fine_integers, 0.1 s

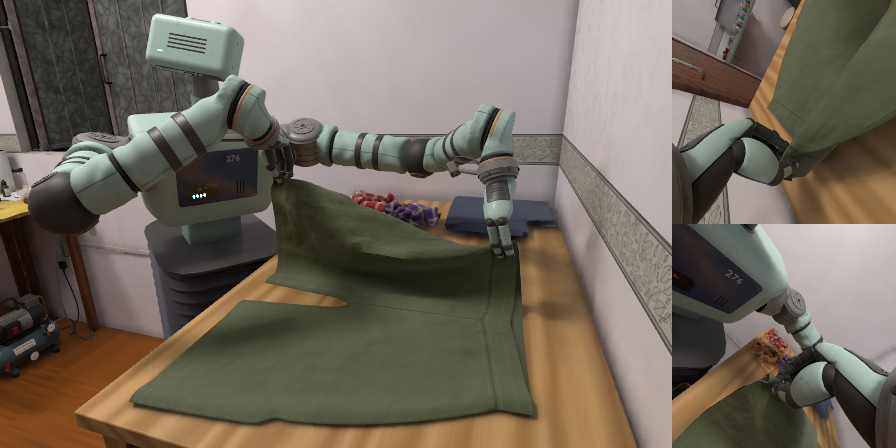R 368 74 987, -16 19 -97, -62 74 25, 0, tips 13 36 103, 17 47 105, 4 44 104. L 690 329 886, 9 29 -95, -66 73 16, 1, tips 17 -35 103, 19 -50 105, 4 -47 104. Base. Camera 1134 -229 1160, -83 46 -31, 49 87 -4
36801,7382,98676,10345,-28506,-3670,0,1343,3620,10293,1711,4713,10473,363,4438,10410,69047,32866,88633,-10242,27527,3585,87,1742,-3506,10272,1911,-5004,10496,402,-4702,10398,0,0,0

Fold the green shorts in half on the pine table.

37185,6846,98562,10321,-28478,-3776,0,1636,6185,8865,1662,2708,9478,443,3660,9965,69376,32360,88531,-10223,27541,3691,0,1696,-6049,8850,1666,-3088,9638,371,-3973,10031,2323,-3164,-11
